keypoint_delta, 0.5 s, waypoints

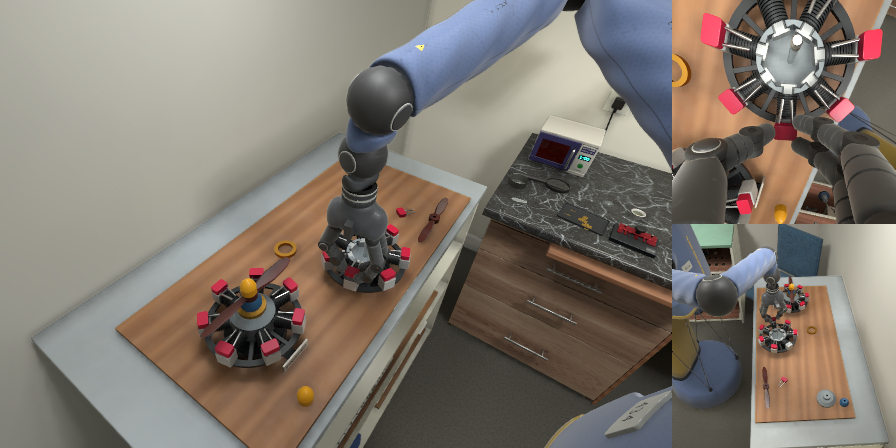R 54 567 507, 0 100 0, 93 0 -37, 19, tips 0 -22 176, 15 20 178, -15 20 178. Base. Camera 672, 3 66 75, 100 -4 0

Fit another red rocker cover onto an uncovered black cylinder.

R501512499512501495484501505t500510497i500493497m500493497 B500500500
